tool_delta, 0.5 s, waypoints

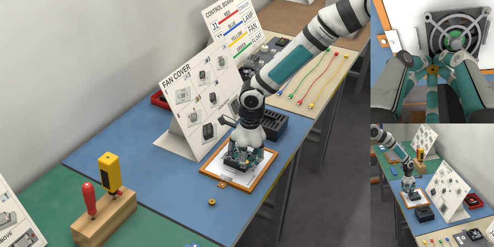R 184 867 969, 0 100 0, 100 0 -4, 15, tips 0 -14 146, 15 -5 146, 9 13 146, -10 13 146, -14 -4 145. Base. Camera 922, 0 59 80, 100 1 0

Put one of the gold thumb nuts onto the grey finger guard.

R500500500500500489502t500499500i501500500m501500500r500501500l499500500 B500500500
